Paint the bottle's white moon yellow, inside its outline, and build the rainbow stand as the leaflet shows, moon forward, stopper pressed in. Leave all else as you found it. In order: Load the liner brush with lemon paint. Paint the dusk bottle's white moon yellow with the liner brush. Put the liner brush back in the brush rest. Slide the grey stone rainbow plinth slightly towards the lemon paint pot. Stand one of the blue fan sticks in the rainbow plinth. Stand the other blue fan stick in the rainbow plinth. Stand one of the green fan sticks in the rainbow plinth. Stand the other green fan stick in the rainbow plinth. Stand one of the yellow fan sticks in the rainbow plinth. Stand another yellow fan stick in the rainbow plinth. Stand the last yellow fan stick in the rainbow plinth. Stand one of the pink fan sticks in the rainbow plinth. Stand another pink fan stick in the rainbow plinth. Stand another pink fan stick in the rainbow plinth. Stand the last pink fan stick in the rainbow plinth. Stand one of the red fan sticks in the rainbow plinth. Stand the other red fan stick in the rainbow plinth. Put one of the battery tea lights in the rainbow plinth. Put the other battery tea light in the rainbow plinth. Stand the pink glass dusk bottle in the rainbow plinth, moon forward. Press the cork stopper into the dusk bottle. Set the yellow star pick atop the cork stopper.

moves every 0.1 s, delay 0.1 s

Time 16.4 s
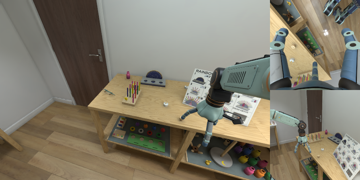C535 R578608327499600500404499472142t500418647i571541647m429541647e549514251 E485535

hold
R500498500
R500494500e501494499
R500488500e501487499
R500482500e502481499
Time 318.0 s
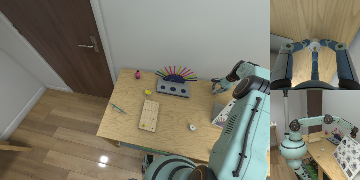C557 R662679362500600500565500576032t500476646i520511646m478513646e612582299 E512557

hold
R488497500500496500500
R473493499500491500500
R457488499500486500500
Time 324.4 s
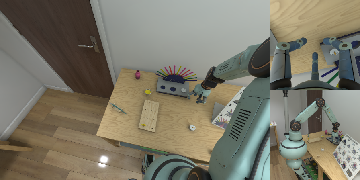C557 R609670341500600500454500589051t500467647i529517646m472517647e586538292 E512557

R504502491
hold
R500500500500500500500
hold
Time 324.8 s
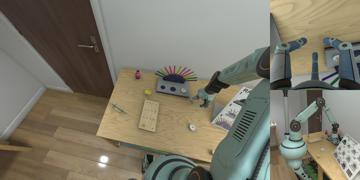C557 R613671334500600500443500582051t500467647i529517646m472517647e588537290 E512557

R500500500
hold
hold
hold
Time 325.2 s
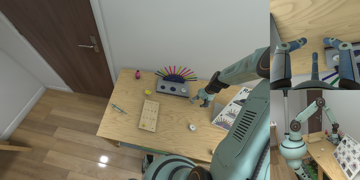C557 R613671334500600500443500582051t500467647i529517646m472517647e588537290 E512557

R501500500
hold
hold
hold
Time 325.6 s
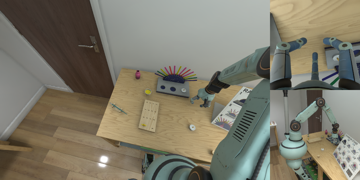C557 R613671334500600500443500582051t500467647i529517646m472517647e588537290 E512557

hold
B499501500
B493506500
B484514500
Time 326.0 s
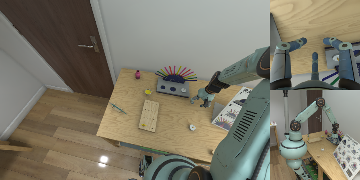C557 R613671334500600500443500582051t500467647i529517646m472517647e588537290 E512557

B475522500
B469528500
B466531500
B465531500
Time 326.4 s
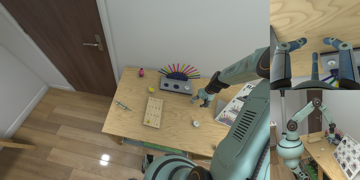C557 R613671334500600500443500582051t500467647i529517646m472517647e588538290 E512557

B467528500
B472524500
B480518500
B489510500
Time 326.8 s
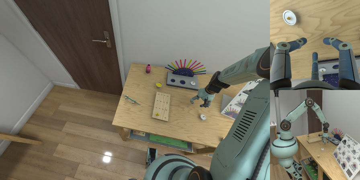C557 R613671334500600500443500582051t500467647i529517646m472517647e589537290 E512557

hold
hold
hold
hold
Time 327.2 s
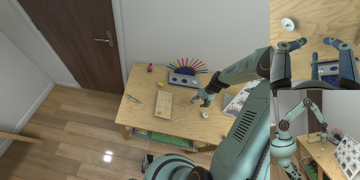C557 R613671334500600500443500582051t500467647i529517646m472517647e588537290 E512557

hold
hold
hold
hold
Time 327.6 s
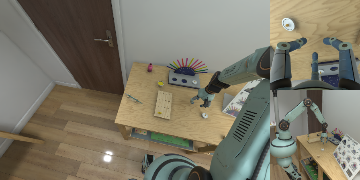C557 R613671334500600500443500582051t500467647i529517646m472517647e588537290 E512557

hold
R507500489
R516500477
R524499465
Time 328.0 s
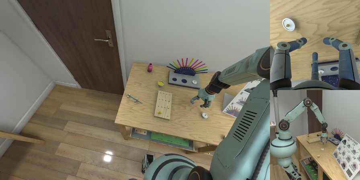C557 R613671334500600500443500582051t500467647i529517646m472517647e589537289 E512557

R528500460
R523501466
R516500476
R509500488
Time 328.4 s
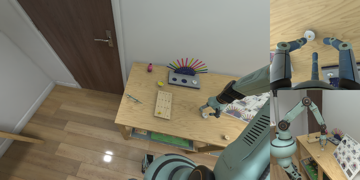C557 R624671318499600500443499582051t500467647i529517646m472517647e595534282 E512557

hold
hold
hold
hold
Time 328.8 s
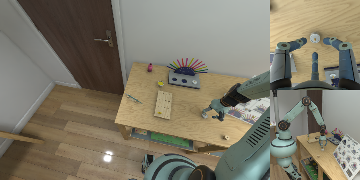C557 R627671314500600500443500582051t500467647i529517646m472517647e597534281 E512557

hold
hold
hold
R500508500
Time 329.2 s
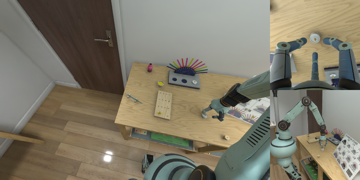C557 R627671314500600500443500582051t500467647i529517646m472517647e597534281 E512557

R500517500500501500500
R500522501
R500522501
R500520500
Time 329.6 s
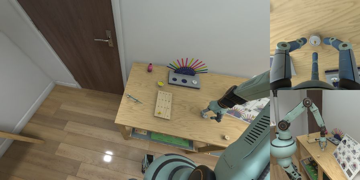C557 R626676314500600500443500582051t500467647i529517646m472517647e599538283 E512557

R500515500
R500509500
hold
hold
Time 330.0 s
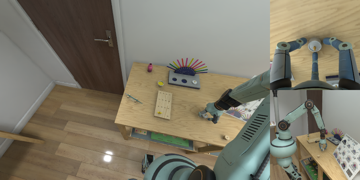C557 R626684315500600500443500582051t500467647i529517646m472517647e601543286 E512557

Rt500505500i496498500m504497500
hold
Rt500505500i496498500m504497500
Rt500505500i496497500m505497500
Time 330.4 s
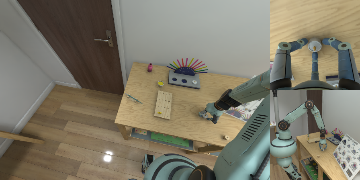C557 R627684315500600500443500582044t500470647i526515646m474515647e601543286 E512557

Rt500505500i496497500
Rt500505500i496498500m505498500
Rt500501500i496498500m502499500
Rt500504498i496498498m505497498
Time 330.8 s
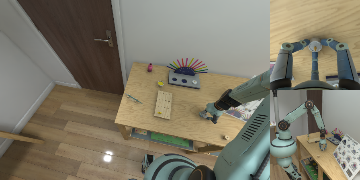C557 R627684315500600500443500582035t500475647i523513647m478513647e601543286 E512557

Rt500507497i491495496m509494496
Rt500511495i488493494m513492493
Rt500510496
Rm512493494
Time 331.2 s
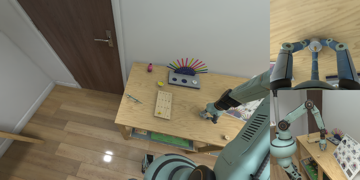C557 R626684315500600500443500582033t500476646i521513646m479512646e601543286 E512557

Rm512493495
Ri489493495
hold
hold
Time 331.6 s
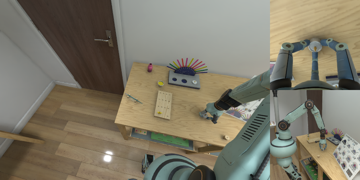C557 R626684315500600500443500582032t500477646i521513646m479512646e601543286 E512557

R500494500
R500488500
R500487500
R500489500
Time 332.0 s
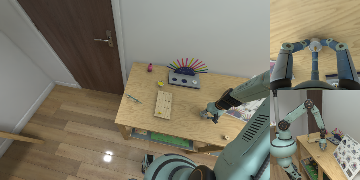C557 R626682315500600500443500582032t500477646i521512646m479512646e600541285 E512557

R500494500
hold
hold
hold
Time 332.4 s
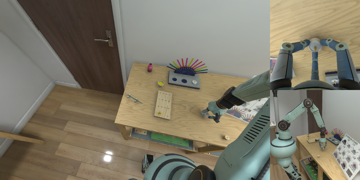C557 R626679315500600500444500583032t500477646i521512646m479512646e599539284 E512557

hold
hold
hold
R495495511500496500500
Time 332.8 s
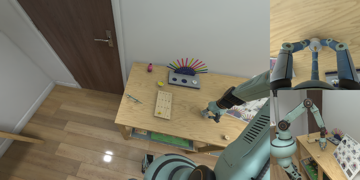C557 R626679315500600500443500582032t500477646i521512646m479512646e599539284 E512557

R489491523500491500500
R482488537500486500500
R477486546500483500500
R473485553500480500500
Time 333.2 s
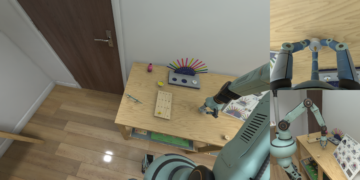C557 R622675324500600500434500575032t500477646i521512646m479512646e595538287 E512557

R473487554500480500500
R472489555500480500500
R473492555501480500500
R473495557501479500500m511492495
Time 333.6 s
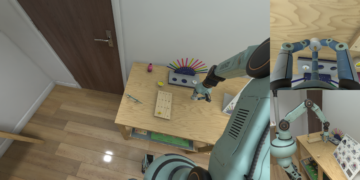C557 R610670347500600499415501553032t500476646i521513646m480512646e586542295 E512557

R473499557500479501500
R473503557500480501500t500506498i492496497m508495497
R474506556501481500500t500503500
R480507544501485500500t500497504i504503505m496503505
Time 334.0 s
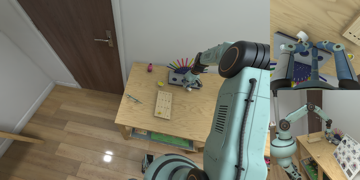C557 R599669371500600499403500524009t500486643i511506641m490505642e579554305 E512557

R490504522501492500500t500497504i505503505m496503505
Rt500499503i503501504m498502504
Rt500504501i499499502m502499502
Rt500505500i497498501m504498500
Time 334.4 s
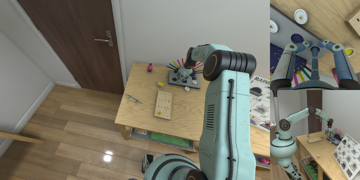C557 R593671382500600499400500510015t500484647i514508646m488507646e576563310 E512557

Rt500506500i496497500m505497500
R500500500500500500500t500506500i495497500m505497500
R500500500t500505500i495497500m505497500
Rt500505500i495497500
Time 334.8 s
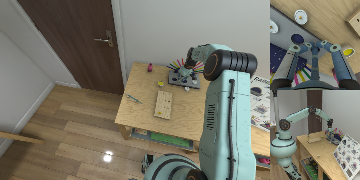C557 R593670382500600500401500510004t500491647i510506647m492505647e576562310 E512557

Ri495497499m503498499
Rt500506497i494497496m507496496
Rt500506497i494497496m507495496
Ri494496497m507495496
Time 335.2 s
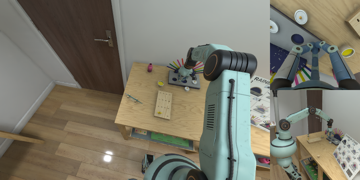C557 R593671382500600500401500510000t500493648i507504648m494504648e576562310 E512557

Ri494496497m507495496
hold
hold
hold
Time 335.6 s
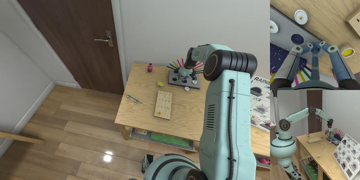C557 R593671382500600500401500510000t500494647i507504647m494504648e576562310 E512557

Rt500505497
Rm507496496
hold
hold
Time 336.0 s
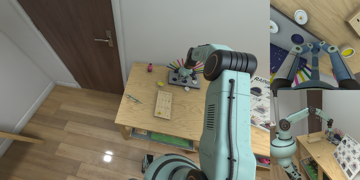C557 R593671382500600500401500510000t500494647i507504647m494504648e576562310 E512557

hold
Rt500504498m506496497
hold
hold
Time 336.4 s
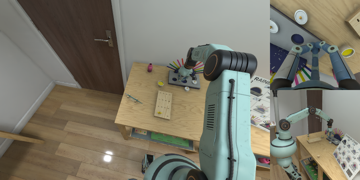C557 R593671382500600500401500510000t500493647i507504647m494504648e576562310 E512557

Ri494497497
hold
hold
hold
